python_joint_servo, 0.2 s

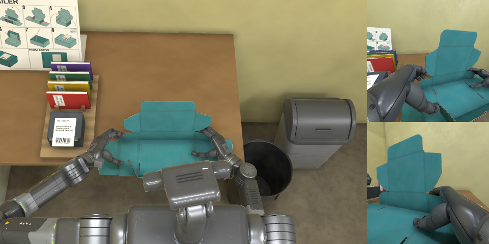R joints 4 7 -6 74 110 -39 -67, 484 -72 827, 33 81 -49, 81 3 59, 70, tips 30 10 125, 21 97 125, 4 94 125, -12 90 122, -27 91 109. L joints 15 68 -49 114 18 -9 88, 412 202 920, 18 -69 -70, -97 -2 -23, 82, tips 15 2 124, 21 -95 125, 4 -95 125, -12 -96 122, -28 -96 106. Torso joints 375. Base. Camera -318 75 2420, 49 -5 -87, -2 -100 5
right.servo_j([0.073, 0.119, -0.105, 1.300, 1.913, -0.672, -1.168])
right.gripper.move(0.070)
right.move_thumb(0.030, 0.010, 0.125)
right.move_index(0.021, 0.097, 0.125)
right.move_middle(0.004, 0.094, 0.125)
right.move_ring(-0.012, 0.090, 0.122)
right.move_little(-0.027, 0.091, 0.109)
left.servo_j([0.257, 1.189, -0.848, 1.996, 0.316, -0.156, 1.530])
left.gripper.move(0.082)
left.move_thumb(0.015, 0.002, 0.124)
left.move_index(0.021, -0.095, 0.125)
left.move_middle(0.004, -0.095, 0.125)
left.move_ring(-0.012, -0.096, 0.122)
left.move_little(-0.028, -0.096, 0.106)
torso.move(0.375)
base.move(0.000, 0.000, 0.000)

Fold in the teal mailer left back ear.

right.servo_j([0.072, 0.106, -0.097, 1.279, 1.914, -0.676, -1.213])
right.gripper.move(0.081)
right.move_thumb(0.015, -0.001, 0.125)
right.move_index(0.021, 0.094, 0.125)
right.move_middle(0.004, 0.093, 0.125)
right.move_ring(-0.012, 0.089, 0.122)
left.servo_j([0.614, 1.236, -1.193, 1.985, 0.591, -0.166, 1.440])
left.move_ring(-0.012, -0.095, 0.122)
left.move_little(-0.028, -0.096, 0.107)
